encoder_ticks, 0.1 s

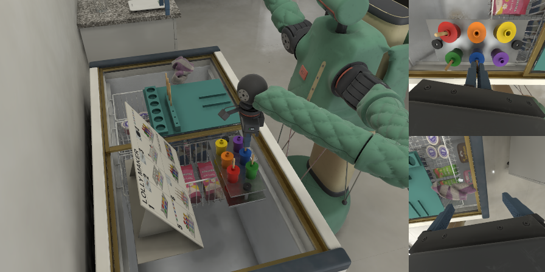R joints -11 117 24 103 119 -94 23, 632 -555 273, 0 0 -100, 0 -100 0, 110. L joints 121 65 -104 128 -72 93 -135, 574 295 139, 0 0 -100, -29 -96 0, 5. Torso joints 474. Base. Camera 967 1026 906, -24 -70 -67, -95 32 0
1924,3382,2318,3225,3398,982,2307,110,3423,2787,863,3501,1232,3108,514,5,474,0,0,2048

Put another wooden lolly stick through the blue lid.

1925,3382,2318,3225,3398,982,2307,110,3415,2789,859,3506,1221,3099,515,0,474,0,0,2048
